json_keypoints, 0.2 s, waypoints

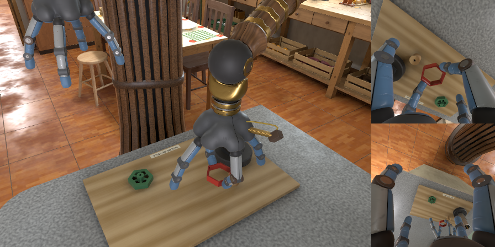R 578 -160 1240, 0 0 -100, 0 100 0, 195, tips 0 -110 179, 109 0 179, 0 109 179, -109 0 179. L 799 176 1029, 1 0 -100, 97 24 1, 53, tips 0 36 178, 116 0 177, 0 -37 178, -116 0 177. Camera 1278 39 1522, -81 9 -58, 11 99 0
{"right": {"points": [578.0, -159.7, 1359.5, 577.6, -267.6, 1239.7, 577.6, -52.2, 1239.4], "thumb": [0.0, -109.6, 178.9], "index": [109.4, 0.0, 179.0], "middle": [0.0, 109.4, 179.0], "ring": [-109.4, 0.0, 179.0]}, "left": {"points": [797.6, 176.8, 1149.3, 834.1, 185.0, 1029.5, 762.9, 167.5, 1029.0], "thumb": [0.0, 36.0, 178.3], "index": [115.8, 0.1, 177.0], "middle": [0.0, -36.9, 178.3], "ring": [-115.6, 0.2, 176.8]}}

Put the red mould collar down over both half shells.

{"right": {"points": [577.5, -159.4, 1359.7, 577.3, -267.3, 1239.9, 577.3, -51.9, 1239.5]}, "left": {"points": [769.4, 191.8, 1195.5, 799.0, 196.1, 1075.7, 741.4, 186.6, 1075.4], "thumb": [0.0, 24.6, 173.1], "index": [116.4, 0.1, 176.2], "middle": [0.0, -18.5, 170.7], "ring": [-115.1, 0.2, 177.0]}}
